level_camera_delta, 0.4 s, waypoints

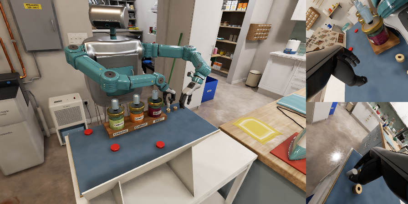R 129 527 941, 0 100 0, 90 0 44, 10, tips 15 29 125, 15 64 125, 7 44 74. L 211 455 804, -1 100 0, 69 1 72, 46, tips 15 -16 125, 21 -77 125, 4 -77 125. Base. Camera 1480, 2 49 87, 100 -4 0

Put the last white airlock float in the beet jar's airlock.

R500500500500500500494t500503499i500496499m500500500 L500500500500500500501t500500500i500500500m500500500
